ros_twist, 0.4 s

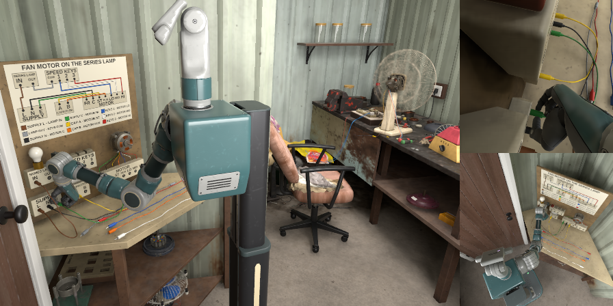R 511 -531 858, 63 -9 -77, -74 -38 -56, 4, tips 15 33 105, 18 60 108, 7 45 63, -10 43 56, -22 42 51. Base. Camera 248 788 1520, -31 -88 -35, -94 34 0

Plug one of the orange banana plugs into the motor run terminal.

twist: {linear: {x: -0.020, y: 0.013, z: 0.020}, angular: {x: -0.03, y: 0.00, z: -0.04}}
gripper: {position: 0.010}
thumb: {thumb_x: 0.006, thumb_y: -0.004, thumb_z: 0.001}
index: {index_x: -0.001, index_y: 0.007, index_z: -0.001}
middle: {middle_x: -0.001, middle_y: -0.004, middle_z: 0.023}
ring: {ring_x: 0.000, ring_y: -0.007, ring_z: 0.013}
little: {little_x: 0.001, little_y: -0.003, little_z: 0.014}
cmd_vel: {linear: {x: 0.000, y: 0.000}, angular: {z: 0.000}}
